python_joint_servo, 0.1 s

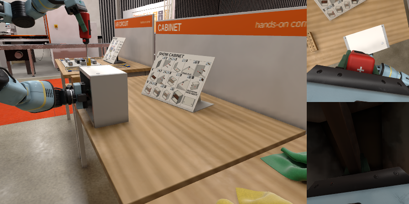R joints 49 2 -83 54 -56 -62 27, 601 -22 871, 100 -3 -1, 1 0 100, 16. L joints 86 15 -56 77 63 -98 22, 575 67 1153, 30 -18 -94, -50 -86 0, 42. Torso joints 519. Base. Camera 387 -910 1139, 45 83 -33, 88 -48 1
right.servo_j([0.854, 0.042, -1.454, 0.940, -0.978, -1.081, 0.468])
right.gripper.move(0.016)
left.servo_j([1.510, 0.263, -0.985, 1.350, 1.104, -1.712, 0.383])
left.gripper.move(0.042)
torso.move(0.519)
base.move(0.000, 0.000, 0.000)

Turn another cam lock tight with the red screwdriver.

right.servo_j([0.850, 0.042, -1.461, 0.930, -0.999, -1.083, 0.497])
right.gripper.move(0.000)
left.servo_j([1.511, 0.237, -0.992, 1.332, 1.097, -1.709, 0.392])
left.gripper.move(0.032)
